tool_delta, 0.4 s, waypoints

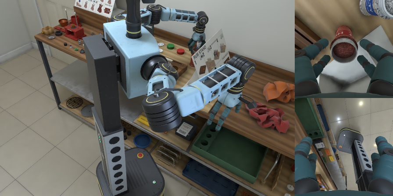R 304 652 624, 0 100 0, -73 0 -69, 112, tips 19 -66 131, 19 66 131, -19 66 131, -19 -66 131. L 345 832 1405, 0 100 0, 97 0 22, 56, tips 18 36 131, 19 -36 131, -19 -36 131, -19 36 131. Base. Camera 966, 1 67 74, 100 -2 0

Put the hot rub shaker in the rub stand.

R500500500t500500500i500500500m500500500r500500500 L500500502500500500482t500488500i500512500m500512500r500488500 B500500500
